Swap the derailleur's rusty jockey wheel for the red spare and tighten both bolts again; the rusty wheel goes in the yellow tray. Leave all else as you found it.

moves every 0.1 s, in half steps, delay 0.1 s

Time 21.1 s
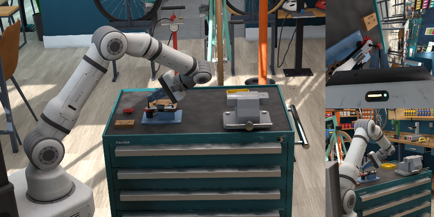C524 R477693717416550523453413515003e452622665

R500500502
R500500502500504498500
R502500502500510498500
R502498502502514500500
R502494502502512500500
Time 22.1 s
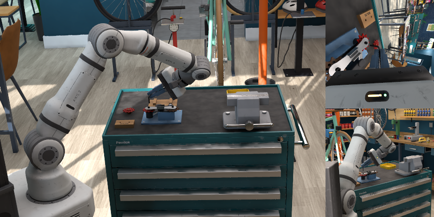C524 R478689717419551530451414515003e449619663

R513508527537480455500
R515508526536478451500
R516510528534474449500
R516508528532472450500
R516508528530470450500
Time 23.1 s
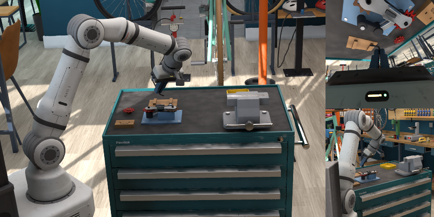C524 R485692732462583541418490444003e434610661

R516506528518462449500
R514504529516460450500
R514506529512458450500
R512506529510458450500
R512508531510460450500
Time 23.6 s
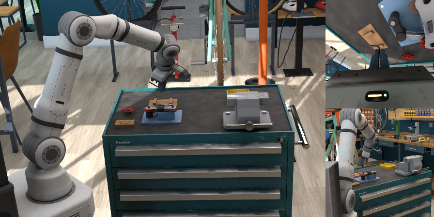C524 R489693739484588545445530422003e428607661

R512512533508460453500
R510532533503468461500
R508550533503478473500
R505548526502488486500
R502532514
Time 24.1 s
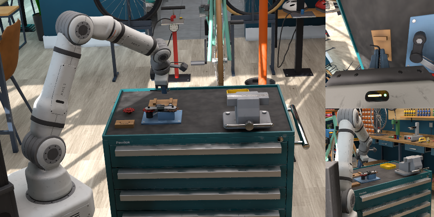C524 R491699747503587548489548413003e427608665

R499516506
hold
hold
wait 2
R502514502
R502530504500502500500
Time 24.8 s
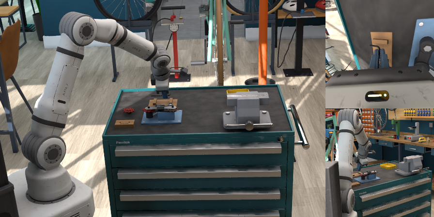C524 R492705750505587549494550413003e428609667

R502532504
R500522502
R500510500
hold
hold
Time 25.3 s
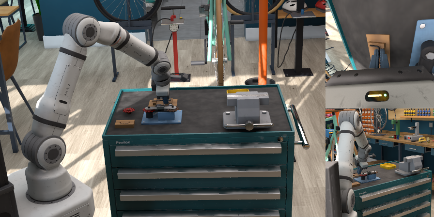C524 R492711751505587549493550413003e430611669

R500500500
R500500500500500500510
R500500500500500500509
hold
hold
R500496498
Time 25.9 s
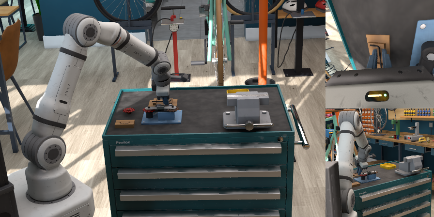C524 R492711751505587549493550413012e430611669

R499482490
R498464480
R496442470
R496428464500506504500
R499432462498528516500
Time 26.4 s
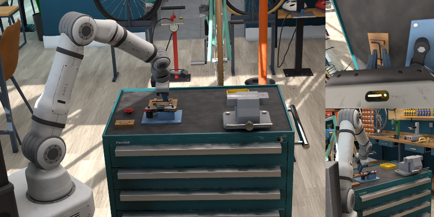C524 R492704747506587549493550413012e427608665

R503448461496552531500
R506472467495566537500
R507490473495572539500
R507498475495576539500
R507500477495578539500
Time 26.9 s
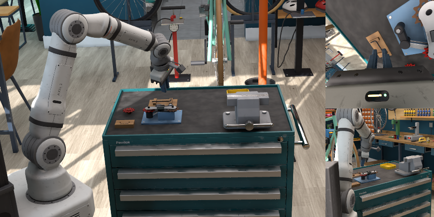C524 R493693739505589545451541423012e423605659

R505500477495578537500
R505500477492578535500
R505500477492578533500
R507500475492578531500
R507500475492580529500
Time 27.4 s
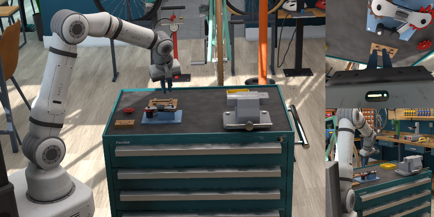C524 R494693732503593536402510483012e423605658

R505498477492580529500
R505500477491580527500
R505500475491580525500
R505500475491582523500
R505498477491582521500
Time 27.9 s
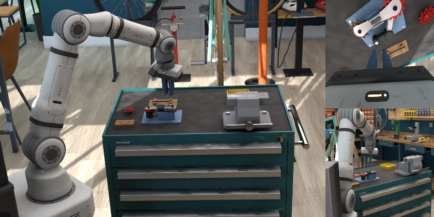C524 R496693726502596527416487553012e424605658

R505500477488582520500
R503500477488582518500
R503500475490584515500
R503498475490584513500
R505498475489584511500
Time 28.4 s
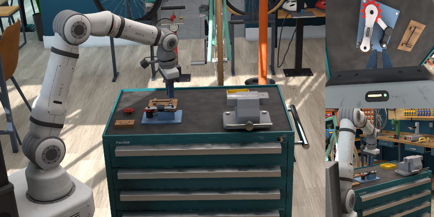C524 R497693719501599516478484596012e425605658

R503500477489584511500
R503500477489584509500
R503500477489582507500
R503502477488576503500
R502508480490564501500
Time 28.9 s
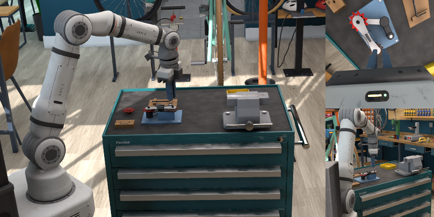C524 R498692713500600506552495585012e426606659

R501518488494542501500
R501522496496520500500
R502516500498508500500
R500508500
hold
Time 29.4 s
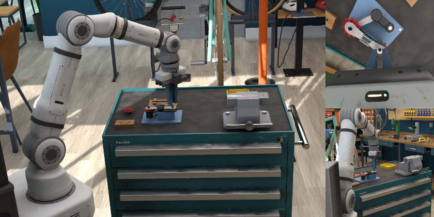C524 R499696711500600500577500563012e427607660

hold
hold
R500508500
R500518500
R502520502
R500514500
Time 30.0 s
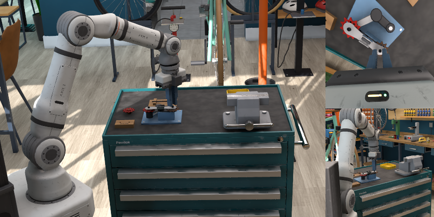C524 R499699710500600500578500563012e428607660

R500506500
hold
hold
R500500500500500500488
R498500500500492500500
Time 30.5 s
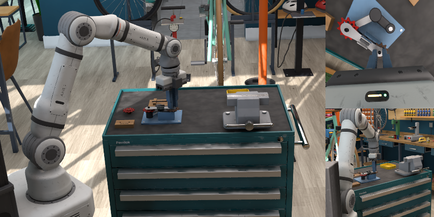C524 R499700711500600500578500563012e428607661

R500500500500456500500
R500500500500416500500
R500500500500396500500
R500500500500392500500
R500500500500392500500
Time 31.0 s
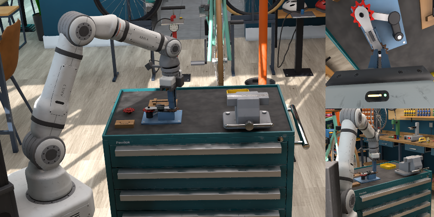C524 R499700711500600500538500593007e428607660

R500500500500392500500
R500500500500390500500
R500500500500390500500
R500500500498392500500
R500500500498392500500
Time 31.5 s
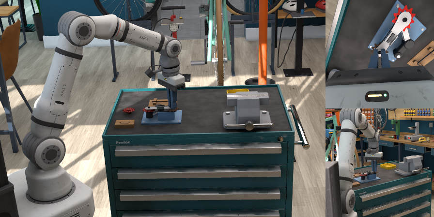C524 R499700711500600501435500576007e428607660

R500500500500392500500
R500500500500390500500
R500500500500390500500
R500500500500392500500
R500500500500392500500
